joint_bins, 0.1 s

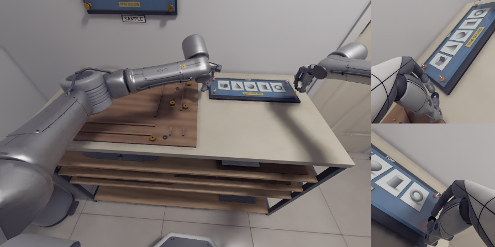R joints 80 64 -94 72 83 -36 32, 817 -449 62, 0 -1 -100, 100 3 0, 4, tips 17 36 122, 19 65 124, 7 48 70, -11 46 62. L joints 73 29 -65 89 50 -70 54, 746 -21 82, -2 0 -100, -93 36 2, 3, tips 17 -37 123, 18 -65 124, 7 -48 70, -11 -45 62. Torso joints 603. Base. Camera 135 7 519, 66 7 -75, 11 -99 0

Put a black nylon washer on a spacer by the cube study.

128 128 128 128 128 128 128 0 128 128 128 128 128 128 128 128 128 128 128 128 133 115 127 105 126 129 133 0 128 128 128 128 128 128 128 128 128 128 128 128 128 128 128 128
